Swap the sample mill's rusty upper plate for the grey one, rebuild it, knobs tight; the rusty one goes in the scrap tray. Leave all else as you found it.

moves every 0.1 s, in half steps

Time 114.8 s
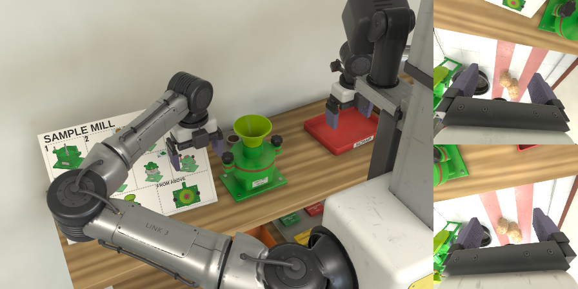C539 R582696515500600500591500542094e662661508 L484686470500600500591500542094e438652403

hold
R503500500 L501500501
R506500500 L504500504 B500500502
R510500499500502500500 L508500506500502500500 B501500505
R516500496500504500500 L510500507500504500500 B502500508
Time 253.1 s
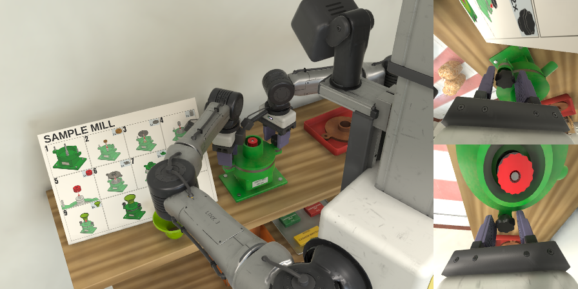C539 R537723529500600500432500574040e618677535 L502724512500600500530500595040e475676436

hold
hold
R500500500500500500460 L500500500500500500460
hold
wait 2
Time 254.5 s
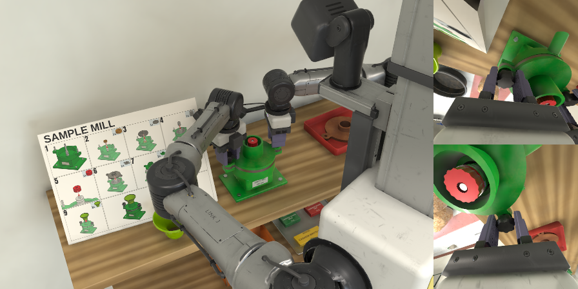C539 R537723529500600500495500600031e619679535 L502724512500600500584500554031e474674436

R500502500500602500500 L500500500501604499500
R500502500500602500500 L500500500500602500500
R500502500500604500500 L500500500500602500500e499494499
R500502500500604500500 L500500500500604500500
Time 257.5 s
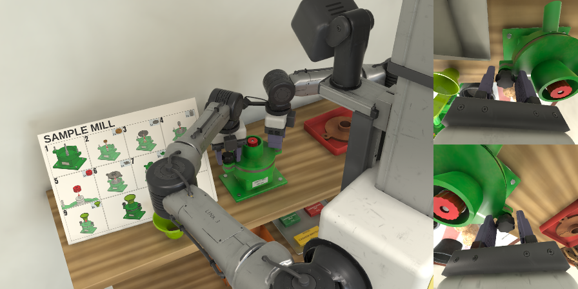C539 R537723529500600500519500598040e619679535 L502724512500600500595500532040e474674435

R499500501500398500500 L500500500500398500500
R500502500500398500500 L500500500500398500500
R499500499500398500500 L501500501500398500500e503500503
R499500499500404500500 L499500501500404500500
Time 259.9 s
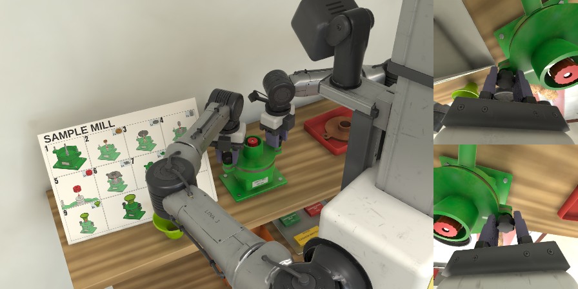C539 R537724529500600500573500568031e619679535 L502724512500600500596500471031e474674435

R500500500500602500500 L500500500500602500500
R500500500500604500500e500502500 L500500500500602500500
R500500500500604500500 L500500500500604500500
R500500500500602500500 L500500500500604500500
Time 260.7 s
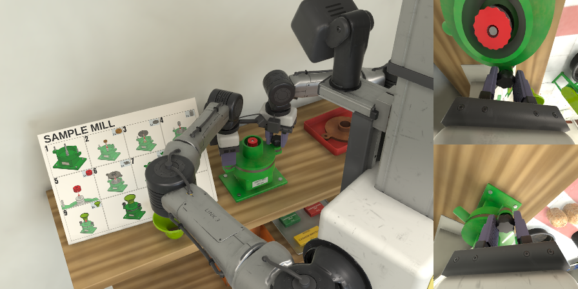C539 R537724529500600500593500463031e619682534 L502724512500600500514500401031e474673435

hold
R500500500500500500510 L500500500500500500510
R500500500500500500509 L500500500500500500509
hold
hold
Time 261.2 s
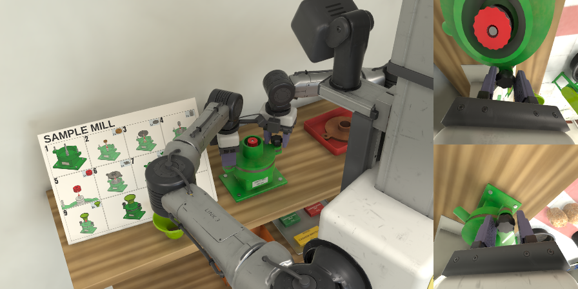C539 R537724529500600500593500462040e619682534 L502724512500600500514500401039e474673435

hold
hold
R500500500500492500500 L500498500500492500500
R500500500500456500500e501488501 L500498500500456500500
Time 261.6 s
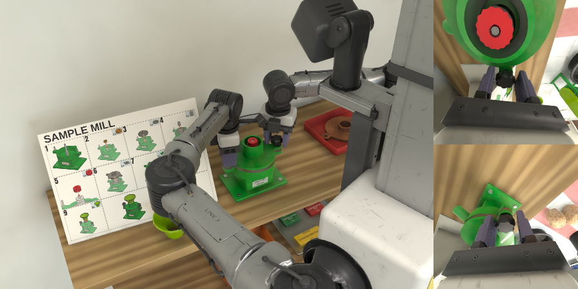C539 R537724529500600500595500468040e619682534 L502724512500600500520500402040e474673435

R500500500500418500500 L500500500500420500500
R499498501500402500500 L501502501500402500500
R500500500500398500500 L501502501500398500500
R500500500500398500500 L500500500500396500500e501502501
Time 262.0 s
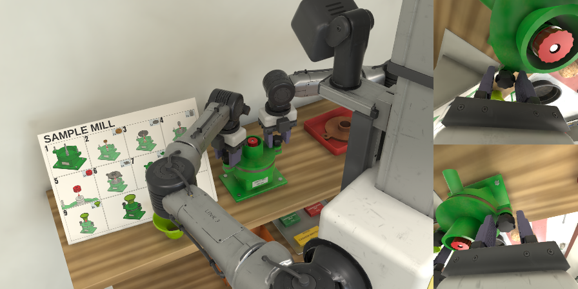C539 R537724529500600500592500540040e618680534 L502724512500600500580500440040e474674435

R500500503500398500500 L500500500500396500500
R499500501500396500500 L500500500500398500500
R500500500500398500500 L500500500499398499500e501500501
R500500500500398500500e499490501 L500500500499398499500
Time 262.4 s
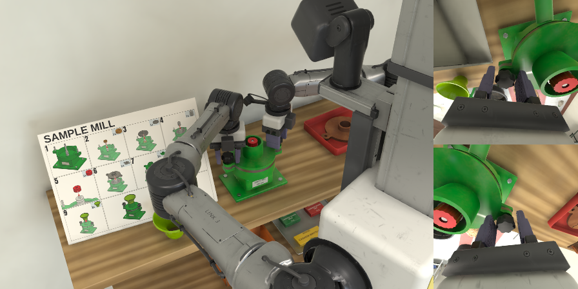C539 R537724529500600500539500592040e618679535 L502724512500600500599500513040e474674435

R499500501500398500500 L499498501500398500500
R499500501500396500500 L499500501500396500500
R499500499500396500500 L500502500500396500500
R500500497500398500500 L500500500500398500500e500500500
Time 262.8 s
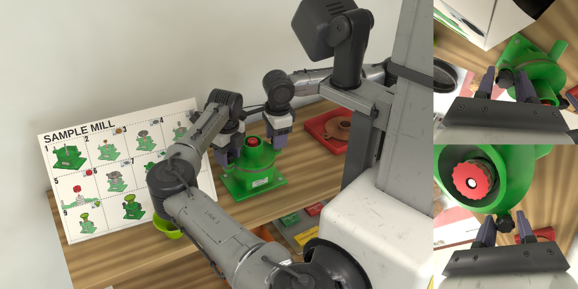C539 R537724529500600500463500593040e618678535 L502724512500600500562500578040e474676435

R500500500500404500500 L500498500500406500500
R500500500500440500500 L499498501500440500500
R500500500500478500500 L500500500500478500500
hold
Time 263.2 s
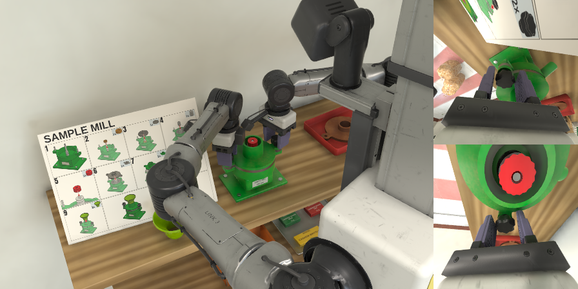C539 R537724529500600500432500573040e618678535 L502724512500600500530500595040e474675435

hold
R500500500500502500460 L500500500500500500460
hold
hold
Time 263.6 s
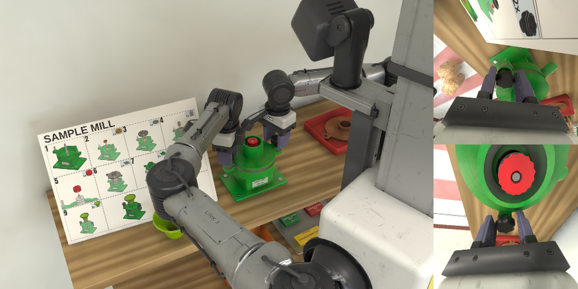C539 R537724529500600500433500574040e618678535 L502724512500600500530500595032e474675435

hold
hold
hold
R500500500500506500500 L500500500500506500500
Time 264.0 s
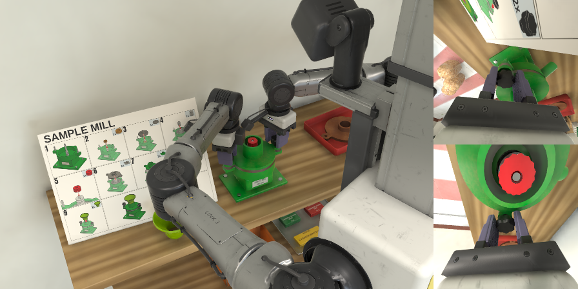C539 R537724529500600500433500574031e618678535 L502724512500600500531500595031e474675435

R500500500500540500500e501492501 L500500500500540500500
R500500500500576500500 L500500500500578500500
R501500501500594500500 L500500500500594500500e499492499
R500500500500598500500 L500500500500596500500
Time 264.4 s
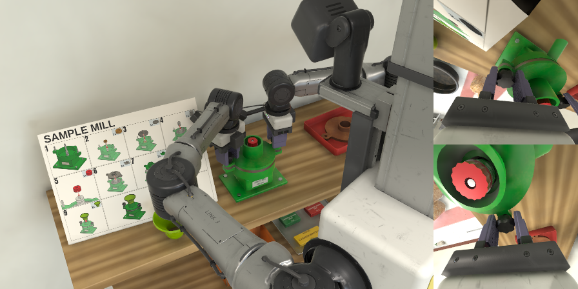C539 R537724529500600500483500598031e618677535 L502724512500600500577500564031e474675435

R500500500500598500500 L500500500500596500500
R500500500500596500500 L500500500500598500500
R500500500500596500500 L500500500500598500500e500496500
R500500500500590500500 L500500500500592500500
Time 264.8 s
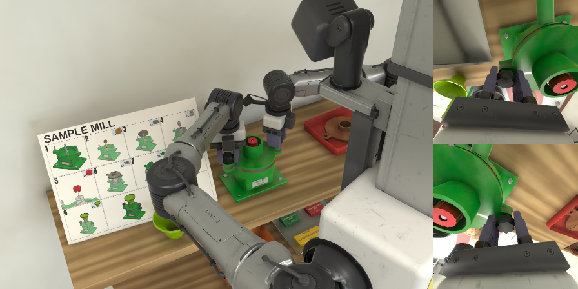C539 R537724529500600500551500586031e619679535 L502724512500600500600500498031e474674435

R500500500500560500500 L500500500500558500500
L500500500500522500500
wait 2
R499500501500504500515 L499500501500504500515
hold
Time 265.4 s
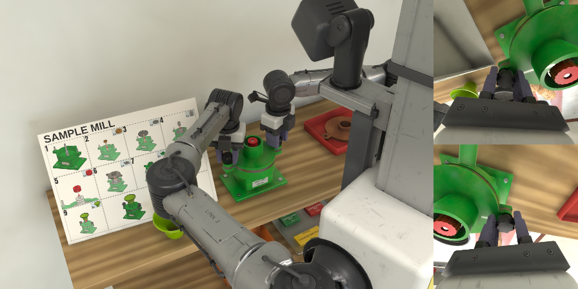C539 R537724529500600500564500576031e619679535 L502724512500600500598500482031e474674435

hold
hold
hold
hold
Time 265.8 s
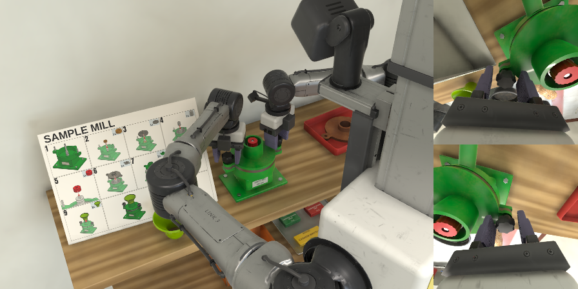C539 R537724529500600500565500576046e619679535 L502724512500600500598500481046e474674435

hold
hold
R500492500 L500494500
R500482500 L500484500
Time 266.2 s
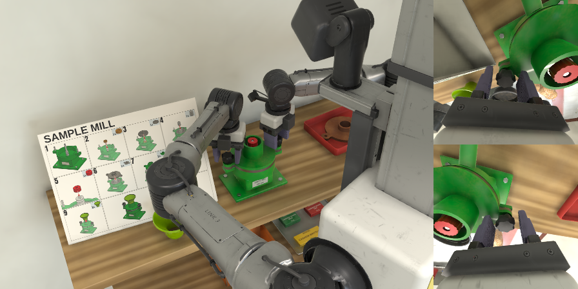C539 R537723529500600500566500575046e619679535 L502723512500600500598500481046e474674435

R500468500 L500468500
R500456500 L500456500
R513442499500498500500 L487454487500496494500e480470488
R534428500500496500500 L464460463499488487500e450480460
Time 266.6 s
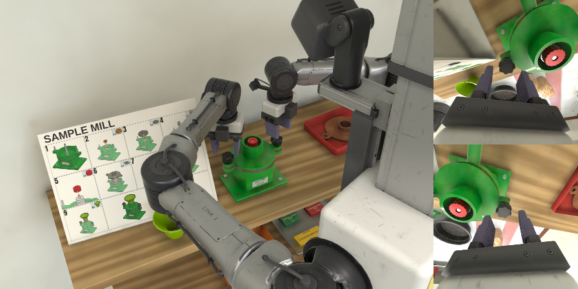C539 R539712529500600500565500576046e619675535 L500714510503600500599497483046e472669434

R559434501500494500500 L440474441497480480500
R583452500499494499500 L433488431497478477500
R598466500499494499500 L433498431497478477500
R602472501500494500500e599478476 L434502433497478477500
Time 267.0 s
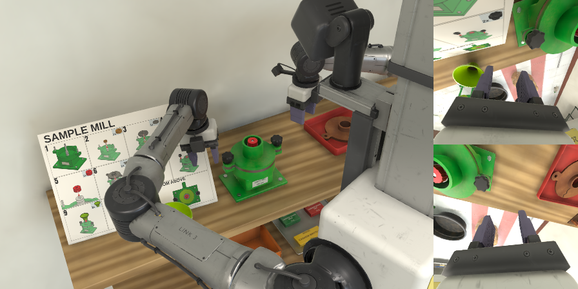C539 R557702529500600500561500579046e635670533 L486712496519598500598481499046e457671419

R603472503500494500500 L431504433499480476500
R602472501499494499500 L430502431500480477500
R593476501 L430502431500478477500
R582478501499496499500 L431500433503478477500e457516408
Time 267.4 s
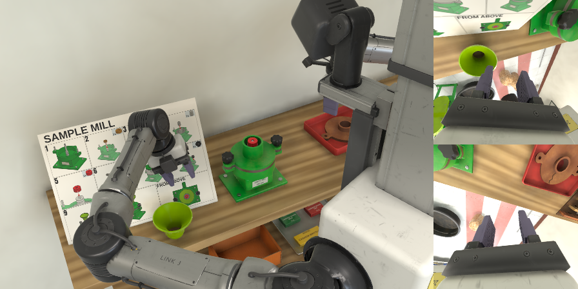C539 R578696530500600500559500581046e656666526 L471712481535594506592465514046e446677400

R565484501 L433502434503480477500
R545488500500498500500 L431506436504480479500
R527492502500498500500 L436522440504480479500
L443544447504478479500
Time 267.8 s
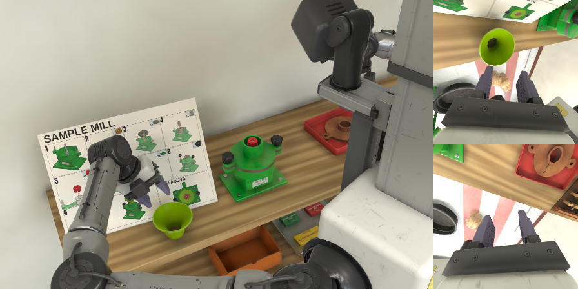C539 R587694530499600500557500582046e666665520 L457715467548586515582450526046e439681381

L458558460506480480500
R500500500 L475564477506484483500
L489556491504486487500
L497540500504490493500
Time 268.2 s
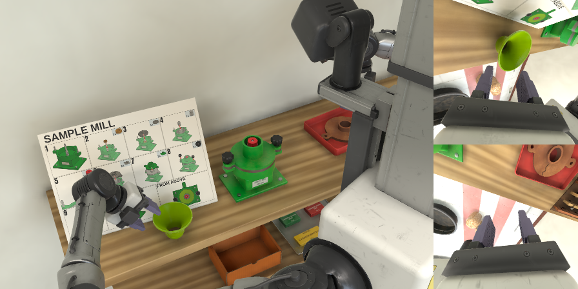C539 R587694530500600500557500582046e666665520 L452727463555580525572440533046e439690371

L500522500504496496500e500504494
L500510500e500500497
hold
hold
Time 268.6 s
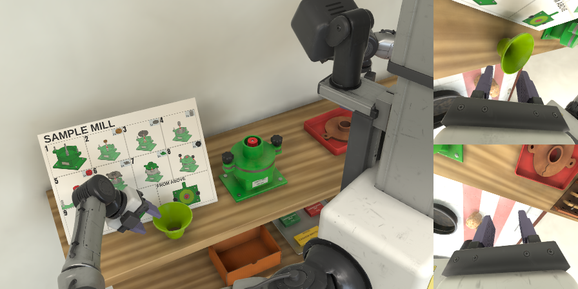C539 R587694530500600500557500582046e666665520 L452729463556579526571438533046e440691370

hold
hold
L490504507500500500490
L484512515
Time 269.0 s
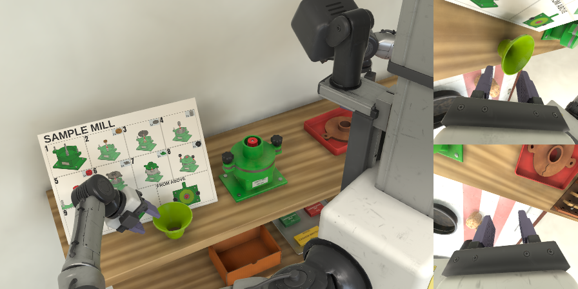C539 R587694530500600500557500582046e666665520 L451730464556579526571438533046e440691371

L501528521
L521544521
L527544516
L523534512
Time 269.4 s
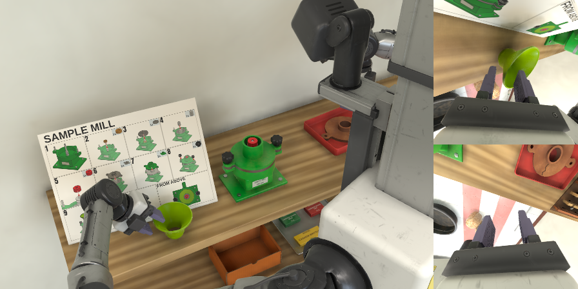C539 R587694530500600500557500582046e666665520 L455738468556579526571438533036e442695375

L514520506
L510512504
L506508503
hold
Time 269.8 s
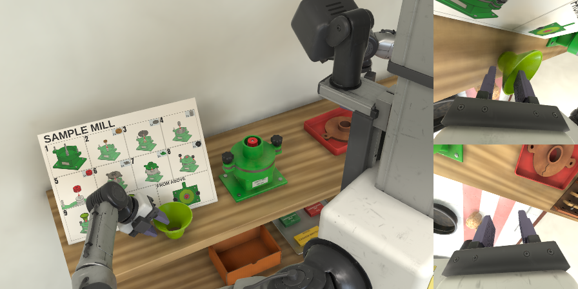C539 R587694530500600500557500582046e666665520 L457741469556579526571438533036e442697376

hold
hold
L500500500500498500464
hold
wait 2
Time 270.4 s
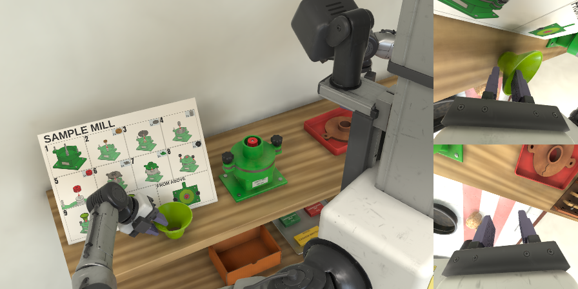C539 R587694530500600500557500582046e666665520 L457741469555579527571438534021e443697376

hold
hold
hold
hold
L500492500
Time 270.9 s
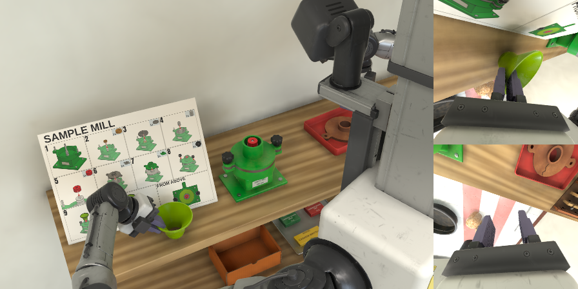C539 R587694530500600500557500582046e666665520 L457741469555579527571438534008e442697376

L500482500
L503464503
L507444507
L513424513e490462510
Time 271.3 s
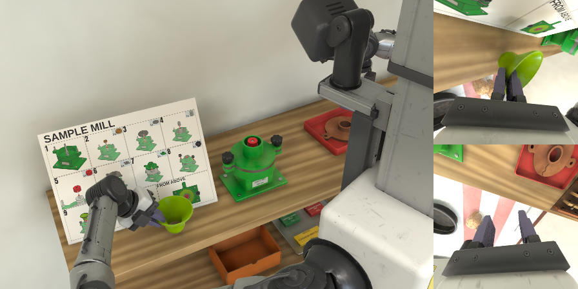C539 R587694530500600500557500582046e666665520 L457734470555579527571438534008e442694376

L518408516e490456515
L521400519e491454520
L525400520499502499500e495456527
L534406529e500458534
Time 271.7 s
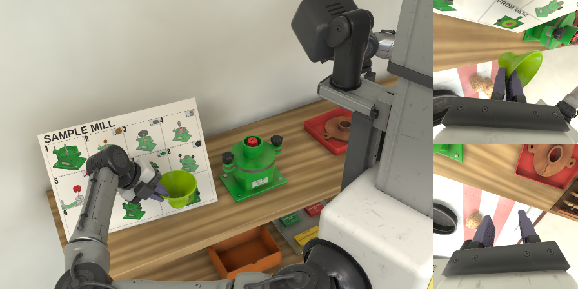C539 R587694530500600500557500582046e666665520 L462713473555579526571439534008e440685380

L545416540
L557434550
L569456559
L576478563
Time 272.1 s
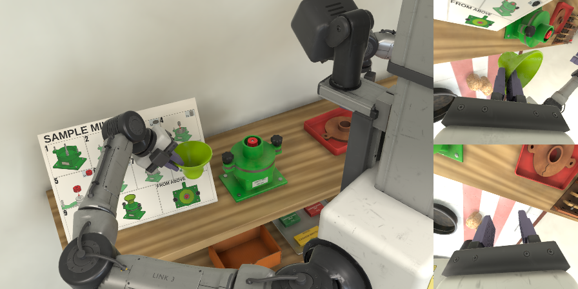C539 R587694530500600500557500582046e666666520 L473699484556579526571439534008e442678392

L578492566e529490570
L578500569e535492573
L578504569e539496571
L580506567e544498574
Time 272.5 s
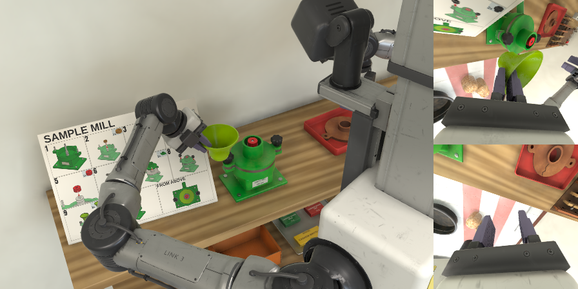C539 R587694530500600500557500582046e666665520 L490698499556579526571438534008e449677408

L580506567e549500570
L574504564e550498566
L564504554e546496556
L549502542e536494540
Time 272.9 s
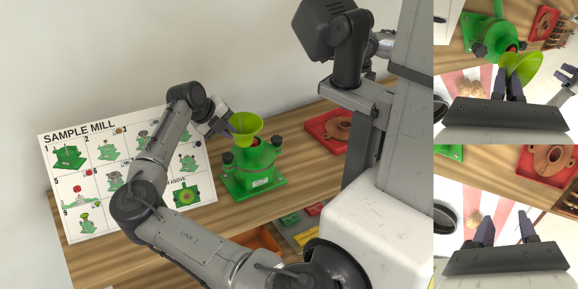C539 R587694530500600500557500582046e666665520 L506699512556579526571439534008e460676422

L532500527
L518500516
hold
L501500501
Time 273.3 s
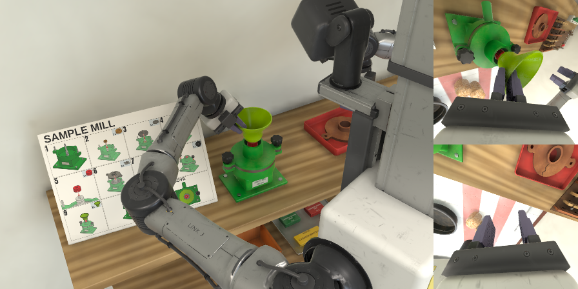C539 R587694530500600500557500582046e666665520 L511699516556579526571439534008e464675426

hold
hold
L500510500
L499518501
L499520501
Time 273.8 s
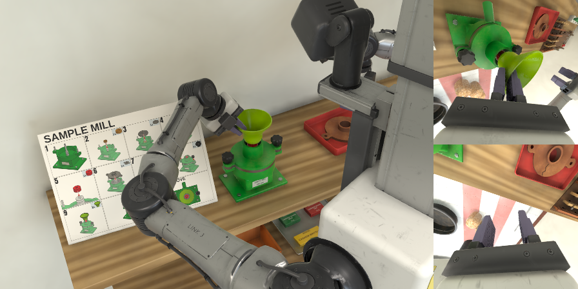C539 R587694530500600500557500582046e666665520 L511702516556579526571438534008e464677426

L500514500
L500514500
L500514500
L500514500
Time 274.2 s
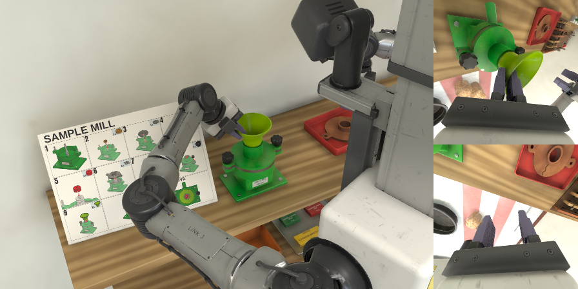C539 R587694530500600500557500582046e666665520 L511705517556579526571438534008e464679426

L500510500
L500506500
hold
hold
R500500500500500500540 L500502500500500500540
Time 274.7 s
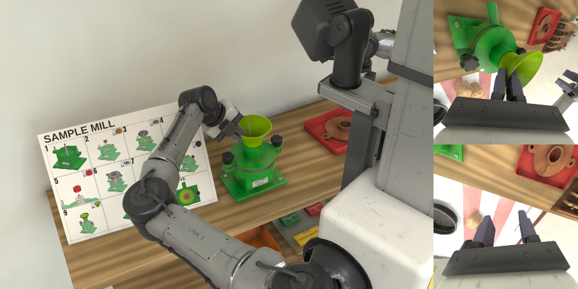C539 R587694530500600500557500582046e666665520 L511706517556579526571438533008e464680426

R500500500500500500540 L500500500500500500540
R500500500500500500540 L500500500500500500540
R500500500500500500540 L500500500500500500540
R500500500500500500540 L500500500500500500540
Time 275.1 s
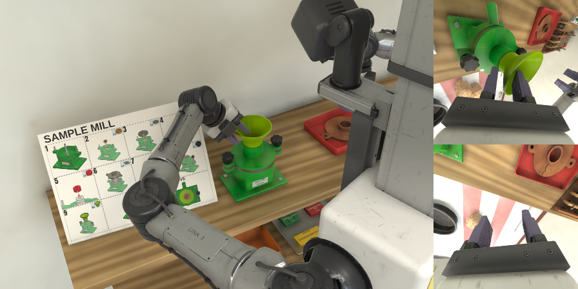C539 R587694530500600500557500582062e666665520 L511706516556579526571438533034e464680426

R500500500500500500536 L500500500500500500540
L500500500500500500532
hold
hold
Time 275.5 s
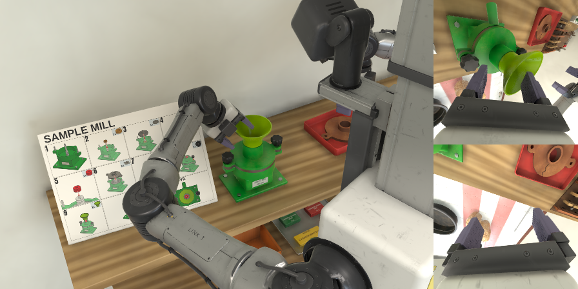C539 R587694530500600500557500582094e666665520 L511706516556579526571438533069e464680426

hold
L496494499
L489484494
L479472490
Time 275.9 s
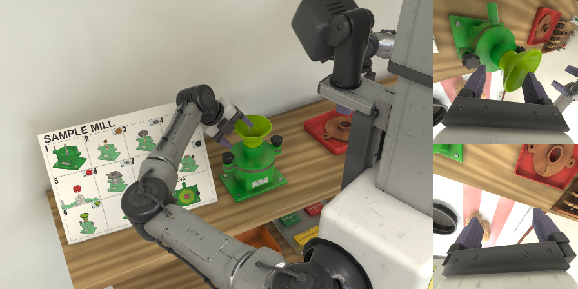C539 R587694530500600500557500582094e666665520 L510704516556579526571438533070e463679425

L470460487
L468448473
L468436450
L474434433e454466450
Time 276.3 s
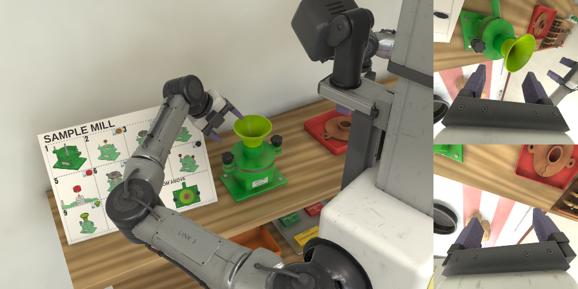C539 R587694530500600500557500582094e666665520 L503692508556578527571438533070e458674420

L487448429
L498464441
L503480458
L502488476
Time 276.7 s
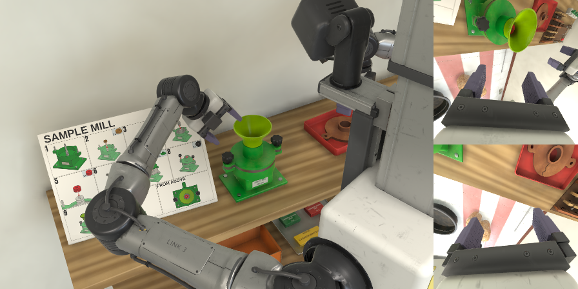C539 R587694530500600500557500582094e666665520 L502685496556579527571438533070e450670410

hold
hold
hold
L501500499
hold
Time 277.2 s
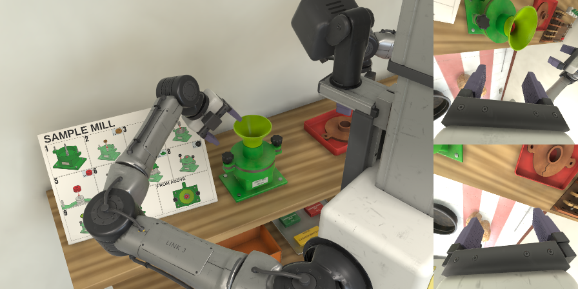C539 R587694530500600500557500582094e666665520 L502685496556579526571438533070e450670409

hold
hold
hold
hold
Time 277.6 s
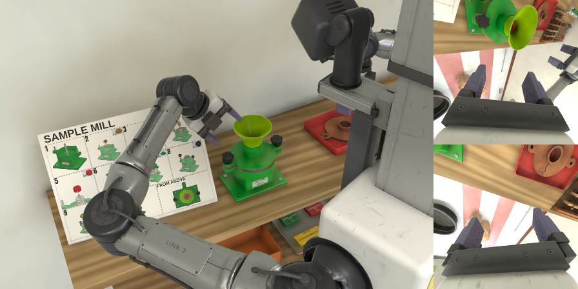C539 R587694530500600500557500582094e666665520 L502684496556579526571438533070e450670409

hold
hold
hold
hold
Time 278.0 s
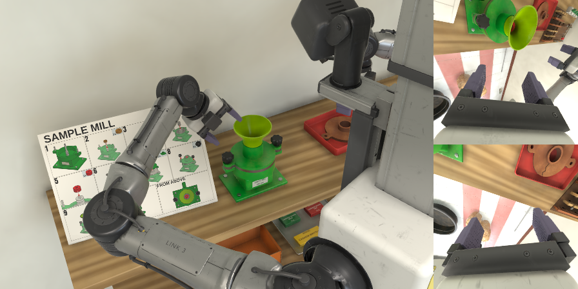C539 R587694530500600500557500582094e666665520 L502685496556579526571438533070e450670409

done
